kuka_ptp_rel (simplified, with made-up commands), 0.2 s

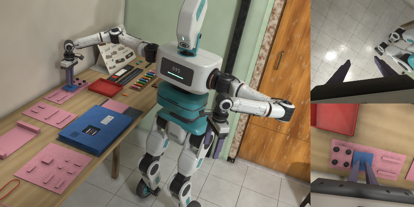R joints 73 97 -92 63 -79 75 -145, 256 -735 51, 0 1 -100, 94 33 0, 21. L joints 83 89 -72 132 -82 98 9, 304 355 175, 0 -1 -100, -57 -82 1, 94. Torso joints 361. Base. Camera 1450 816 1094, -70 -50 -51, -63 77 12

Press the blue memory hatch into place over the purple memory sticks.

R: PTP_REL {A1 0.00, A2 -0.04, A3 -0.01, A4 -0.06, A5 0.01, A6 0.00, A7 -0.02}
